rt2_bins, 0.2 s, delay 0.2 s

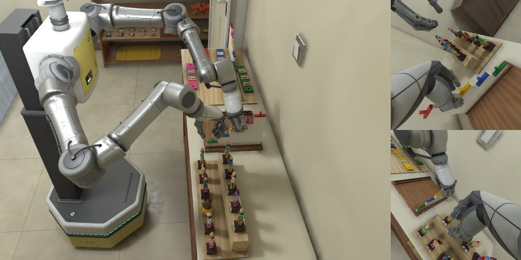R 631 -338 235, 0 0 -100, 90 44 0, 28, tips 15 29 134, 25 72 135, 6 73 135, -11 73 131. L 753 -179 134, 40 4 -92, -3 100 3, 28, tips 15 -29 134, 25 -72 136, 6 -72 135, -12 -73 131. Base. Camera 605 -1189 1045, -2 73 -68, 100 4 1

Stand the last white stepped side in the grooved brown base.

0 128 128 128 128 128 128 186 128 128 128 128 128 128 128 128 128 128 128 128 102 151 144 127 127 144 187 128 128 128 128 128 128 128 128 128 128 128 128 128 128 128
